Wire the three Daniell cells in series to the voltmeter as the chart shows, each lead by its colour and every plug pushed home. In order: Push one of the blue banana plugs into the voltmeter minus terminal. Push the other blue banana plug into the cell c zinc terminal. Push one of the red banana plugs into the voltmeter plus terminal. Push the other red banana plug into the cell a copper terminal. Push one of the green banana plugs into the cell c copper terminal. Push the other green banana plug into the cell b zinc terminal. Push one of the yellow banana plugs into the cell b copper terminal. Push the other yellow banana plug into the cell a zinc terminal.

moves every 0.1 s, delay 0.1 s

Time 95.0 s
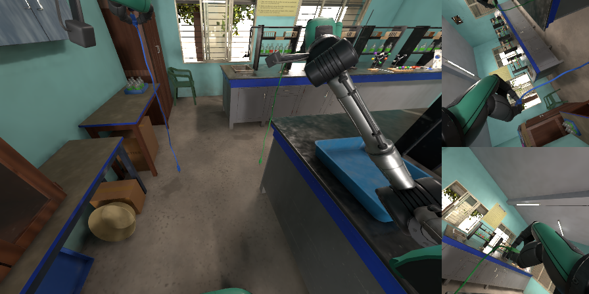C539 R559513380527547584510412546001t514535624i516557625m507545563r489543556l478542551e594568287 L446496367457534584411501454001t515465624i516442625m507455564r490458557l478458552e397535282 E492538

hold
hold
hold
hold
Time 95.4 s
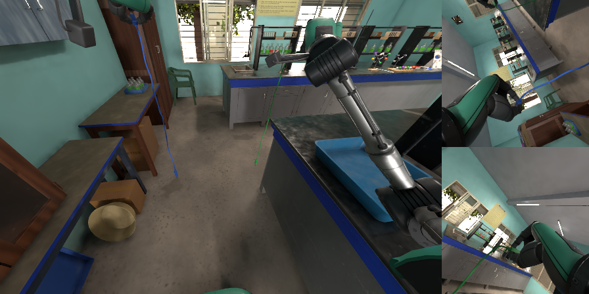C539 R559513380527547584510412546001t514535624i516557625m507545563r489543556l478542551e594568287 L446496367457534584411500454001t515465624i516442625m507455564r490458557l478458552e397535282 E492538

hold
hold
hold
hold
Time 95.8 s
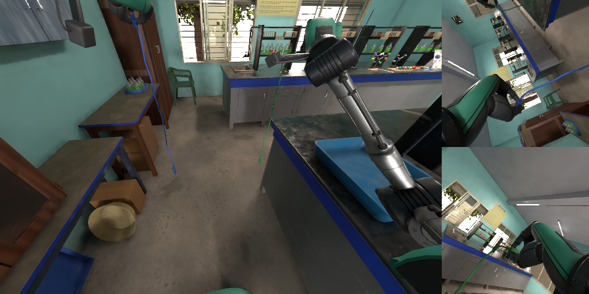C539 R559513380527547584510412546001t514535624i516557625m507545563r489543556l478542551e594568287 L446496367457534584411501454001t515465624i516442625m507455564r490458557l478458552e397535282 E492538

hold
hold
hold
hold
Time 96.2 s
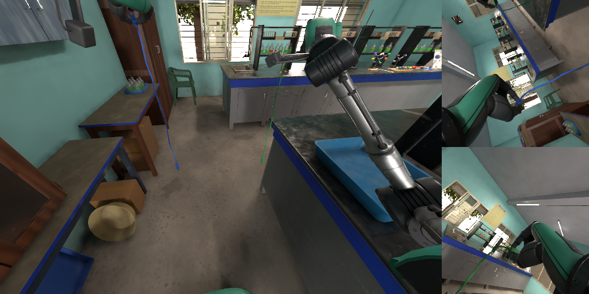C539 R559513380527547584510412546001t514535624i516557625m507545563r489543556l478542551e594568287 L446496367457534584411501454001t515465624i516442625m507455564r490458557l478458552e397535282 E492538

hold
hold
hold
hold
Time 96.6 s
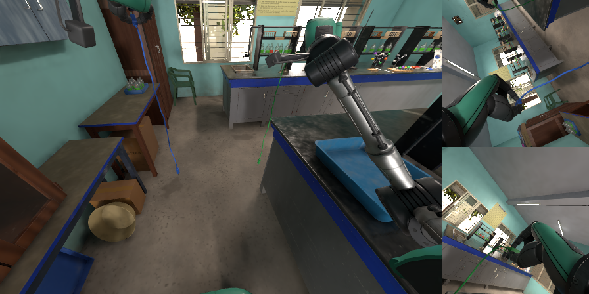C539 R559513380527547584510412546001t514535624i516557625m507545563r489543556l478542551e594568287 L446496367457534584411501454001t515465624i516442625m507455564r490458557l478458552e397535282 E492538

hold
hold
hold
hold
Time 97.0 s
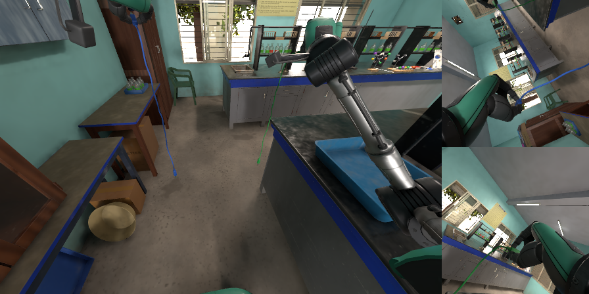C539 R559513380527547584510412546001t514535624i516557625m507545563r489543556l478542551e594568287 L446496367457534584411500454001t515465624i516442625m507455564r490458557l478458552e397535282 E492538

hold
hold
B502500500
B506501499
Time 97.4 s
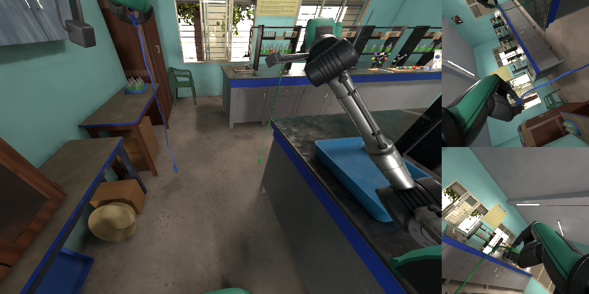C539 R559513380527547584510412546001t514535624i516557625m507545563r489543556l478542551e594568287 L446496367457534584411501454001t515465624i516442625m507455564r490458557l478458552e397535282 E492538

B510502498
Rt504516495 B514503497
B519503496
B523504495
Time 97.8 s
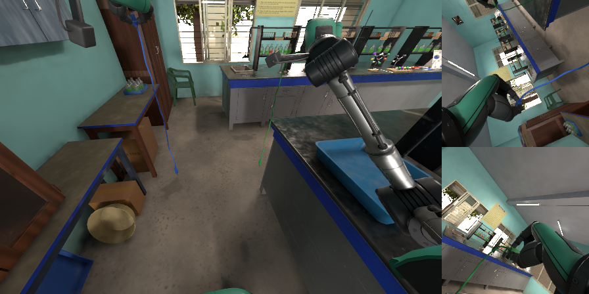C539 R559513380527547584510412546001t514535624i516557625m507545563r489543556l478542551e594568288 L446496367457534584411501454001t515465624i516442625m507455564r490458557l478458552e397535282 E492538

B527504495
B530505495
B534505494
B536506493
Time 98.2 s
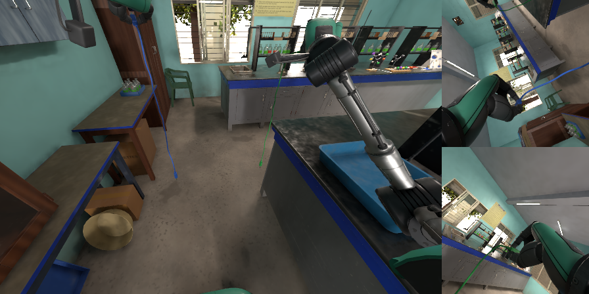C539 R559513380527547584510412546001t515535624i516557625m507545563r489543556l478542551e594568288 L446496367457534584411501454001t515465624i516442625m507455564r490458557l478458552e397535282 E492538

B539506492
B541507492
B543507492
B544507492
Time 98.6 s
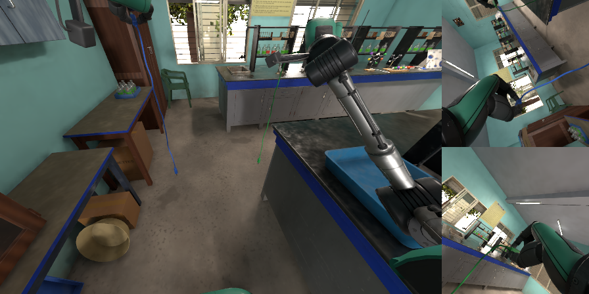C539 R559513380527547584510412546001t515535624i516557625m507545563r489543556l478542551e594568287 L446496367457534584411501454001t515465624i516442625m507455564r490458557l478458552e397535282 E492538

B544507491
B545507491
B545507491
B544507492
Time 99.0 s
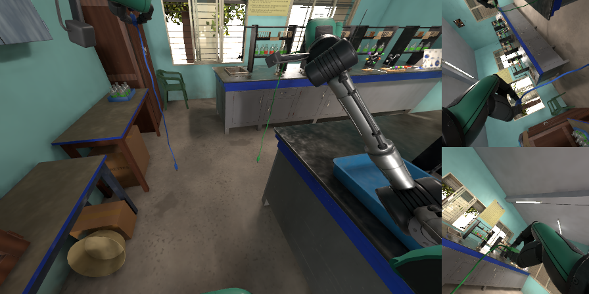C539 R559513380527547584510412546001t515535624i516557625m507545563r489543556l478542551e594568287 L446496367457534584411500454001t515465624i516442625m507455564r490458557l478458552e397535282 E492538

B542507492
B541507492
B539507492
B537506493
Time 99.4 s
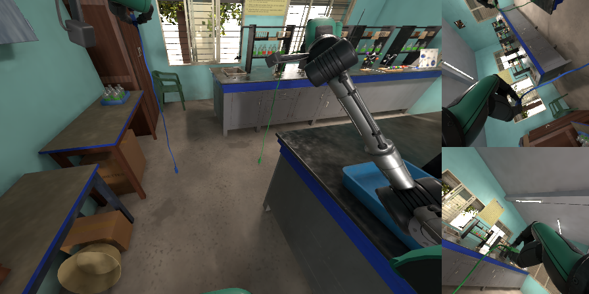C539 R559514380527547584510412546001t515535624i516557625m507545563r489543556l478542551e594568287 L446496367457534584411500454001t515465624i516442625m507455564r490458557l478458552e397535282 E492538

B534505494
B530505494
B526505495
Rt501516495i502486495 B523504495
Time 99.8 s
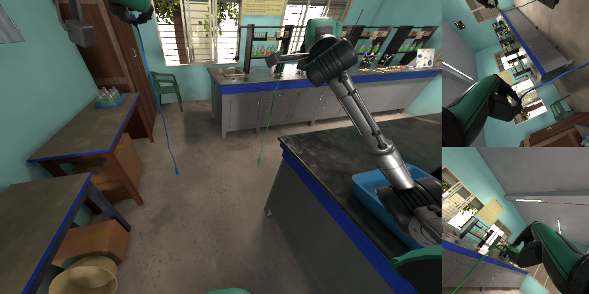C539 R559514380527547584510412546001t515535624i516557625m507545563r489543556l478542551e594568287 L446496367457534584411500454001t515465624i516442625m507455564r490458557l478458552e397535281 E492538

B519503496
B515503497
B510502499
B506501499
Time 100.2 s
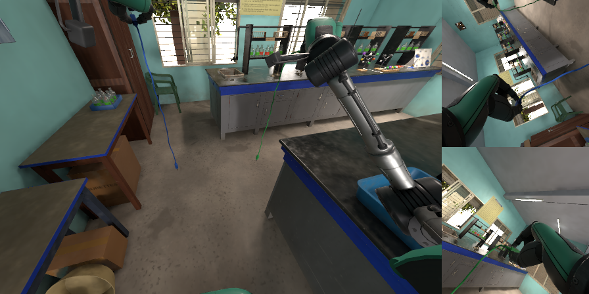C539 R559514380527547584510412546000t515536624i516557625m507545563r489543556l478542551e595568287 L446496367457534584411500454001t515465624i516442625m507455564r490458557l478458552e397535282 E492538

hold
hold
B501500500
B503500499
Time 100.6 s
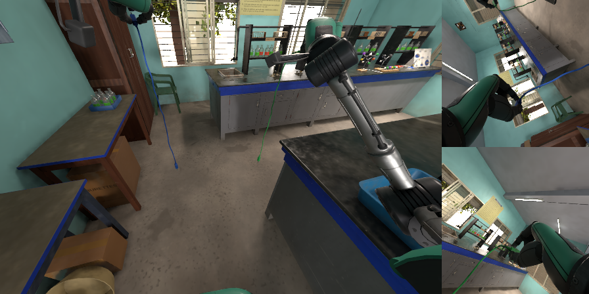C539 R559513380527547584510412546000t514536624i516557625m507545563r489543556l478542551e594568287 L446496367457534584411500454001t515465624i516442625m507455564r490458557l478458552e397535282 E492538

B505501499
B505501499
B506501499
B507501499
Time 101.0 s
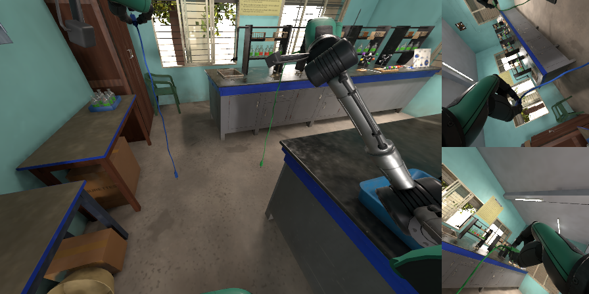C539 R559514380527547584510412546000t514536624i516558625m507545563r489543556l478542551e594568287 L446496367457534584411500454001t515465624i516442625m507455564r490458557l478458552e397535282 E492538

B508501499
B508501498
B509502498
B510502498
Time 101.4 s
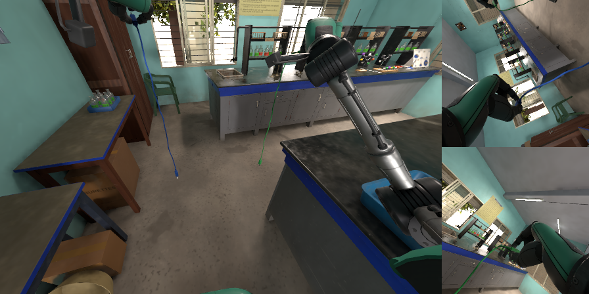C539 R559513380527547584510412546000t514536624i516558625m507545563r489543556l478542551e594568287 L446496367457534584411501454001t515465624i516442625m507455564r490458557l478458552e397535282 E492538

B511502498
B511502498
B511502498
B511502498
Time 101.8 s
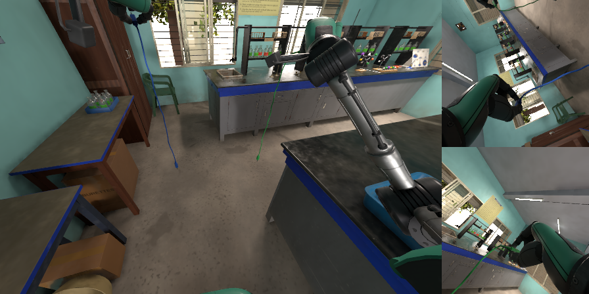C539 R559513380527547584510412546000t514536624i516558625m507545563r489543556l478542551e594568287 L446496367457534584411501454001t515465624i516442625m507455564r490458557l478458552e397535282 E492538

B512502498
B512502498
B511501498
B510502498
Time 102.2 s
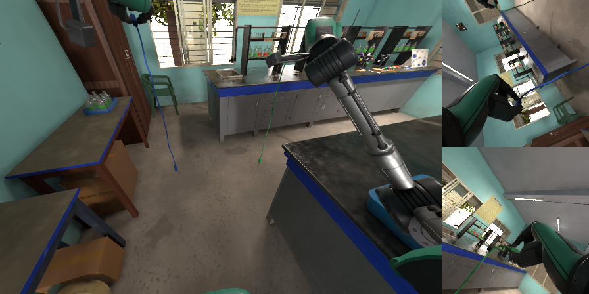C539 R559513380527547584510412546000t514536624i516558625m507545563r489543556l478542551e594568287 L446496367457534584411501454001t515465624i516442625m507455564r490458557l478458552e397535282 E492538

B510502498
B510502498
B510501498
B509501498
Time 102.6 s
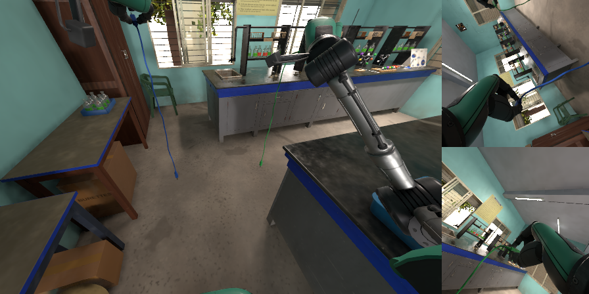C539 R559513380527547584510412546000t514536624i516558625m507545563r489543556l478542551e594568287 L446496367457534584411501454001t515465624i516442625m507455564r490458557l478458552e397535282 E492538

Rt504515495 B508501498
B507502498
B507501499
B506501499
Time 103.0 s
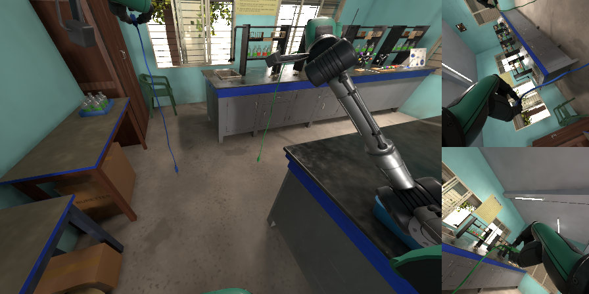C539 R559514380527547584510412546000t515536624i516557625m507545563r489543556l478542551e594568287 L446496367457534584411500454001t515465624i516442625m507455564r490458557l478458552e397535282 E492538

B504501499
B503501499
hold
hold
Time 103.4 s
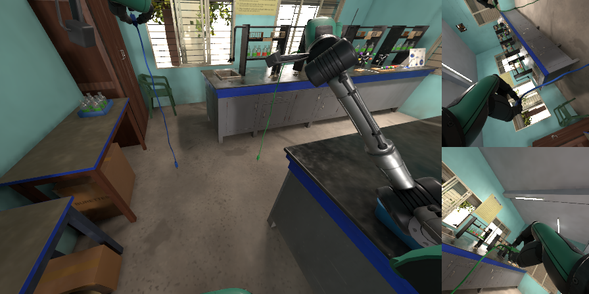C539 R559514380527547584510412546000t515536624i516557625m507545563r489543556l478542551e594568287 L446496367457534584411500454001t515465624i516442625m507455564r490458557l478458552e397535282 E492538

B501500500
hold
hold
Rt502515495i503485494 B501500500
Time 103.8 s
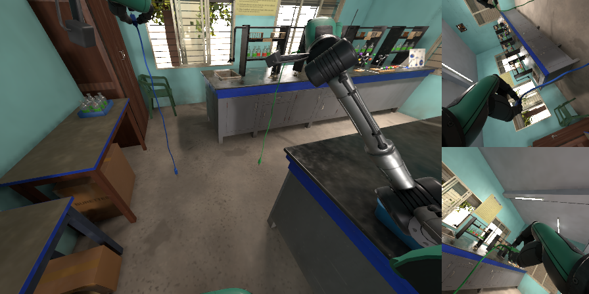C539 R559513380527547584510412546000t515536624i516557625m507545563r489543556l478542551e594568287 L446496367457534584411501454001t515465624i516442625m507455564r490458557l478458552e397535282 E492538

hold
B502501499
B502501499
B503501499
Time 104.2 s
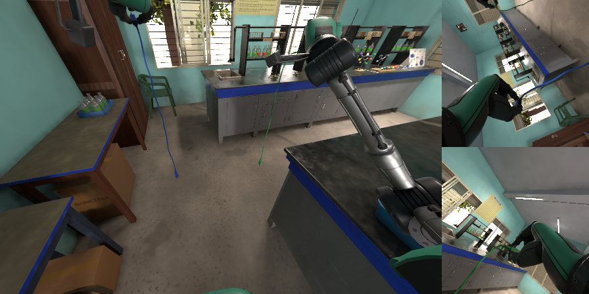C539 R559513380527547584510412546000t515536624i517557625m507545563r489543556l478542551e594568287 L446496367457534584411500454001t515465624i516442625m507455564r490458557l478458552e397535282 E492538

B503500500
B503500500
B504500500
B504501499
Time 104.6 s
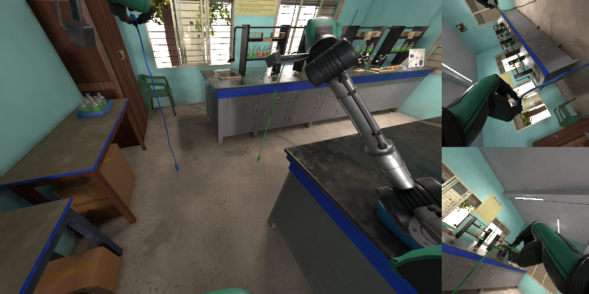C539 R559513380527547584510412546000t515536624i517557625m507545563r489543556l478542551e595568287 L446496367457534584411501454001t515465624i516442625m507455564r490458557l478458552e397535282 E492538

B504501499
B504501499
B505501499
B505501499
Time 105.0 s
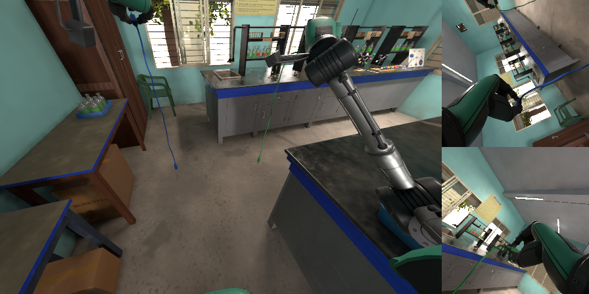C539 R559513380527547584510412546000t515536624i517557625m507545563r489543556l478542551e594568287 L446496367457534584411501454001t515465624i516442625m507455564r490458557l478458552e397535282 E492538

B505501499
B506501499
B506501499
B506501499
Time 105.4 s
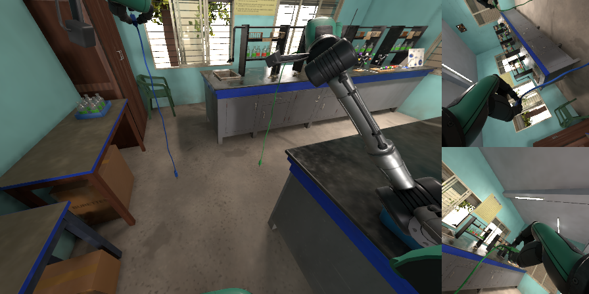C539 R559513380527547584510412546000t515536624i517557625m507545563r489543556l478542551e594568287 L446496367457534584411500454001t515465624i516442625m507455564r490458557l478458552e397535282 E492538

B505501499
B505501499
B506501499
B506501499
